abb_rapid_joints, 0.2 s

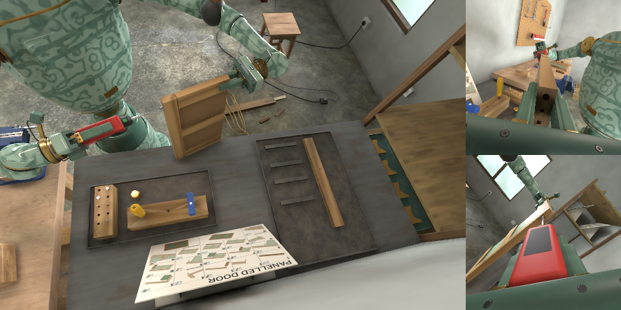R joints 13 64 -16 131 -56 29 -132, 402 -148 368, 39 92 1, 42 -19 89, 42. L joints 83 33 -81 44 -54 127 -139, 531 169 379, -38 -92 1, -92 38 1, 19. Torso joints 394. Base. Camera 823 -255 961, -18 40 -90, 79 61 11
T_ROB_R: MoveAbsJ [13.3,63.9,-16.0,131.2,-56.3,29.3,-132.4], vmax, fine, tool0;
T_ROB_R: g_MoveTo 41.7;
T_ROB_L: MoveAbsJ [83.3,32.6,-80.7,43.6,-54.4,127.4,-139.5], vmax, fine, tool0;
T_ROB_L: g_MoveTo 19.3;
Set_torso [393.8];
Set_base [0.0,0.0,0.0];

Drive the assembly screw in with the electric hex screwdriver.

T_ROB_R: MoveAbsJ [15.4,63.6,-18.3,131.3,-57.1,28.2,-130.4], vmax, fine, tool0;
T_ROB_R: g_MoveTo 32.1;
T_ROB_L: MoveAbsJ [83.1,32.6,-80.2,45.2,-53.5,125.9,-138.9], vmax, fine, tool0;
T_ROB_L: g_MoveTo 0.4;
